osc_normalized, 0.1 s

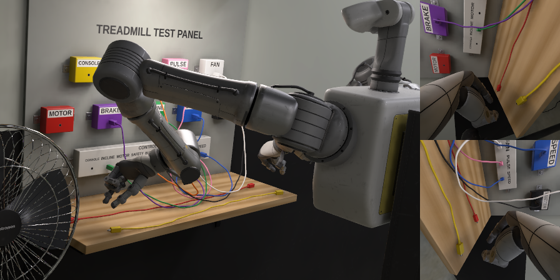R 604 -346 85, 10 -70 -71, 99 13 1, 9, tips 16 33 134, 17 69 135, 7 47 81, -11 43 71. L 579 344 86, 1 71 -71, -100 1 -1, 9, tips 16 -32 134, 17 -69 135, 7 -47 80, -11 -43 71. Base. Camera -646 1217 588, 70 -69 -21, -68 -72 10

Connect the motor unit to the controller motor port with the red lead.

[0.107, 0.033, -0.043, 0.000, 0.000, 0.000, 0.84, 0.000, 0.000, 0.000, 0.000, 0.000, 0.000, 0.000, 0.000, 0.000, 0.000, 0.000, 0.000, 0.128, 0.025, -0.047, 0.000, 0.000, 0.000, 0.82, 0.000, 0.000, 0.000, 0.000, 0.000, 0.000, 0.000, 0.000, 0.000, 0.000, 0.000, 0.000, 0.000, 0.000, 0.000]
